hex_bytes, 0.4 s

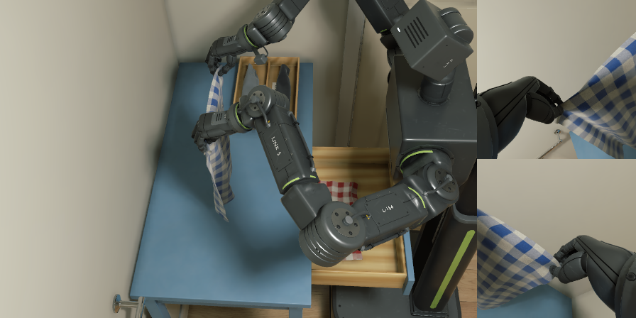R -124 966 1010, -24 97 0, -96 -24 16, 0, tips 13 38 102, 18 49 105, 3 48 104, -10 45 102, -24 47 92. L -144 961 788, -27 96 5, 95 28 -13, 0, tips 13 -38 102, 18 -48 105, 3 -47 104, -11 -43 102, -23 -45 92. Base. Camera 2154, -6 79 60, 100 8 0

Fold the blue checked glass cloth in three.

7FB82B7EF7E87CA808FFF8008008008008008008008008008008008008008008007F97F18117DC7DB7B6FFF800800800800800800800800800800800800800800800800800800
